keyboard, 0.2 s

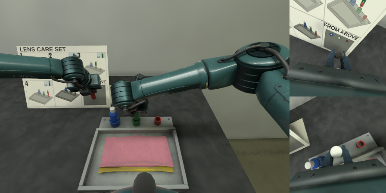R -35 399 386, 10 82 56, 98 1 -19, 27. L -236 372 468, -11 82 56, 98 0 20, 18. Base. Head 0 41. Camera 498, 0 66 75, 100 0 0

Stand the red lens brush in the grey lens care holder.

R> f2 x26 L> x18
